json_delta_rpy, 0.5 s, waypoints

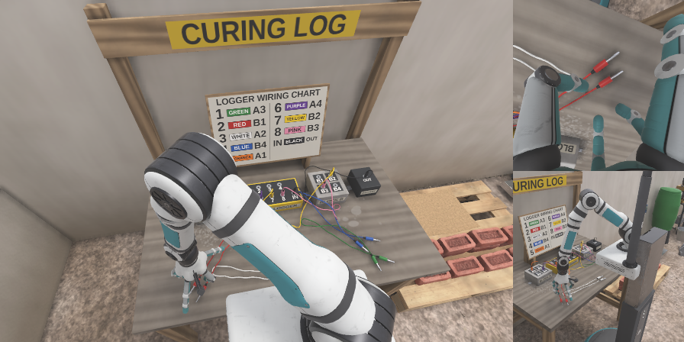R 331 331 77, 0 0 -100, 59 81 0, 57, tips 0 -37 138, 113 -36 129, 21 29 138, -21 29 138, -113 -37 129. Base. Camera 18 176 976, 63 -12 -76, -18 -98 0

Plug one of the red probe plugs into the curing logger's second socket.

{"arm": {"position": {"x": 5.2, "y": 26.9, "z": -51.1}, "rotation": {"roll": -0.1, "pitch": 0.0, "yaw": -0.5}, "thumb": {"thumb_x": 0.0, "thumb_y": 0.0, "thumb_z": -0.3}, "index": {"index_x": 0.1, "index_y": -0.4, "index_z": -0.4}, "middle": {"middle_x": 0.0, "middle_y": -0.6, "middle_z": -0.1}, "ring": {"ring_x": 0.0, "ring_y": 0.5, "ring_z": -0.1}, "little": {"little_x": -0.2, "little_y": -0.2, "little_z": -0.3}}, "base": {"forward": 0.0, "left": -0.1, "turn_left": 0.0}}
